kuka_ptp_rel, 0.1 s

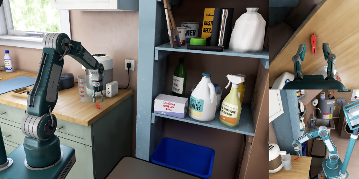R joints 14 19 107 -3 57 -44, 460 -122 959, -6 -3 -100, -51 86 1, 36. Base. Camera -725 -519 1459, 94 13 -33, 15 -99 2

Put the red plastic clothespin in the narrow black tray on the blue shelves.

PTP_REL {A1 0.09, A2 1.15, A3 0.40, A4 -0.10, A5 -1.42, A6 -0.17}
